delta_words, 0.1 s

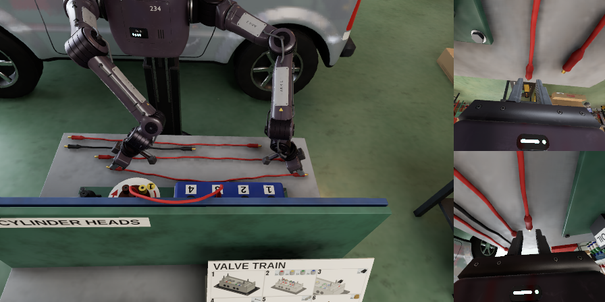R -341 955 672, -57 82 8, -14 0 -99, 26. L 373 956 686, 57 82 4, -7 0 100, 26. Base. Camera 1001, 7 78 62, 100 -8 0

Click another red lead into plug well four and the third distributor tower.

R right 1 down 13 ccw 1 L down 13 near 1 ccw 1 B500500500
